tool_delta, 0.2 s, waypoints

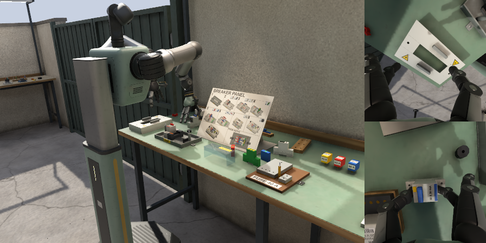R 42 550 1827, 14 96 -22, -84 0 -54, 38, tips 0 -28 144, 23 85 143, 0 27 145, -23 89 140. L -207 444 1888, 0 100 1, -26 1 -97, 104, tips 0 61 145, 23 -99 133, 0 -60 146, -23 -102 129. Base. Camera 603, -2 29 96, 100 6 0

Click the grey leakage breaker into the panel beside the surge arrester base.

R502500494500500500486t500534484i500504497m500451472r500497502 L500500500500500500501t500500500i500497497m500500500r500500500 B500500500
